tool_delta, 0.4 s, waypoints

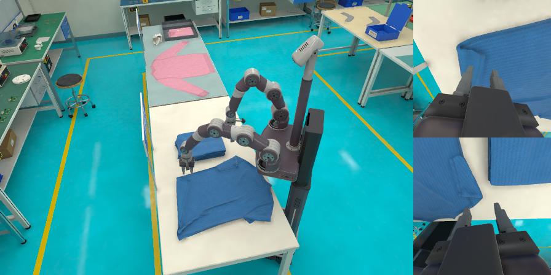R 107 1336 1515, 1 100 0, -35 0 94, 54. L -187 1425 1287, -4 100 0, 100 4 -8, 41. Base. Camera 1536, -3 66 75, 100 4 0

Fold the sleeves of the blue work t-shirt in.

R500500500 L504494583504500500500 B500500500
